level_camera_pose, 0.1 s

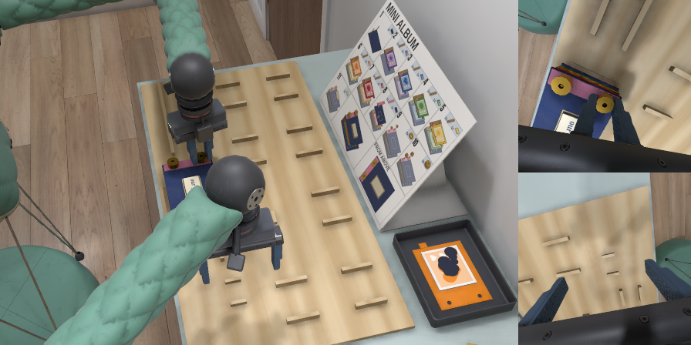R -50 933 668, 0 100 0, -97 0 -23, 110. L -142 996 1004, 0 100 0, 90 0 44, 22. Camera 1065, -1 72 69, 100 2 0
R488733417500600500403500477110 L464749501500600500590500544022

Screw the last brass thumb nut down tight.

R487733417 L464749501500600500590500544041
